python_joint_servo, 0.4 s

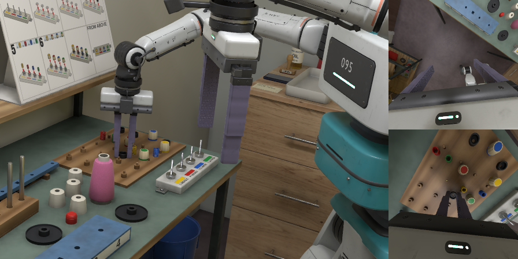R joints 96 50 -117 75 -80 70 -58, 531 -375 23, 0 0 -100, -99 16 0, 22. L joints 135 39 -120 76 -58 100 -150, 496 290 342, 0 0 -100, 0 -100 0, 128. Torso joints 343. Camera 775 1157 696, -25 -90 -36, -97 23 11
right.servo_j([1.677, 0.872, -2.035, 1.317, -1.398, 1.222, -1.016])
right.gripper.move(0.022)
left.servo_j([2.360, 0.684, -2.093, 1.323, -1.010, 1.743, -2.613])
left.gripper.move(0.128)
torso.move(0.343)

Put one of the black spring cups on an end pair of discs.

right.servo_j([1.771, 0.903, -2.004, 1.370, -1.389, 1.330, -1.014])
right.gripper.move(0.000)
